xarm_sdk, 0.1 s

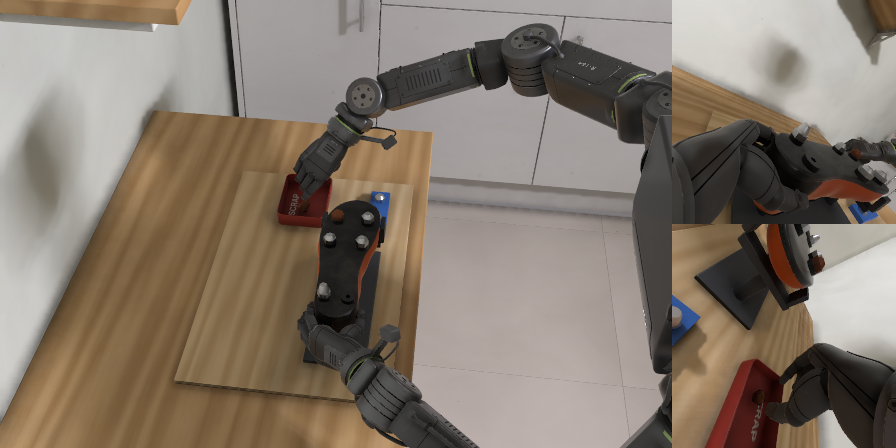R 626 -380 70, 40 -12 -91, 35 94 3, 16, tips 12 19 105, 13 59 106, 5 36 62, -8 34 55, -18 33 50. L 533 -59 107, -1 -97 -26, -100 1 0, 59, tips 12 -5 105, 18 -77 106, 3 -76 106, -11 -74 102, -23 -73 92. Base. Camera 408 816 1118, 10 -72 -68, -99 -14 0
right.set_servo_cartesian([626.4, -379.6, 69.7, 178.0, 24.8, 158.8])
right.set_gripper_position(165)
right.move_thumb(12.4, 19.3, 104.7)
right.move_index(13.1, 59.0, 105.7)
right.move_middle(5.0, 36.3, 62.5)
right.move_ring(-8.4, 33.7, 55.2)
right.move_little(-18.1, 32.7, 50.1)
left.set_servo_cartesian([532.5, -59.0, 107.0, 179.9, -75.0, -90.2])
left.set_gripper_position(627)
left.move_thumb(12.3, -4.6, 104.6)
left.move_index(17.5, -77.1, 105.8)
left.move_middle(3.2, -76.2, 105.5)
left.move_ring(-10.6, -74.5, 101.9)
left.move_little(-23.2, -72.7, 92.4)
base.move(0.0, 0.0, 0.0)

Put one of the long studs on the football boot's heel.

right.set_servo_cartesian([592.6, -374.5, 80.6, 179.1, 17.6, 165.6])
right.move_thumb(12.5, 19.4, 104.8)
right.move_index(13.0, 58.3, 105.4)
right.move_middle(4.7, 36.6, 62.1)
right.move_ring(-8.5, 33.7, 55.3)
right.move_little(-17.6, 32.7, 49.9)
left.set_servo_cartesian([532.4, -59.2, 106.8, 179.9, -75.0, -90.3])
left.set_gripper_position(468)
left.move_thumb(12.6, -35.6, 99.6)
left.move_index(16.8, -60.0, 105.7)
left.move_middle(3.3, -66.6, 104.7)
left.move_ring(-9.7, -69.1, 101.5)
left.move_little(-23.6, -73.7, 91.6)
base.move(-0.2, -0.1, 0.0)
